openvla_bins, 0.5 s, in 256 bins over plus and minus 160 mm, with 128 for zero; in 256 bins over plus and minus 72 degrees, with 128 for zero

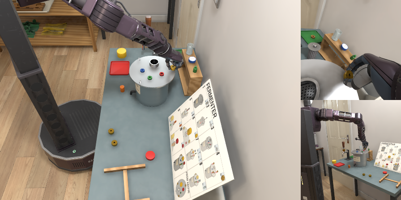R 106 -155 1156, -2 65 76, 96 -20 19, 19, tips 12 23 104, 20 53 106, 5 55 105, -8 34 52, -18 33 48. Base. Camera 1722, 1 -65 -76

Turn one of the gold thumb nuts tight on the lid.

128 128 127 127 186 195 11 128 128 128 129 127 128 128 128 128 127 128 125 128 128 125 128 128 128
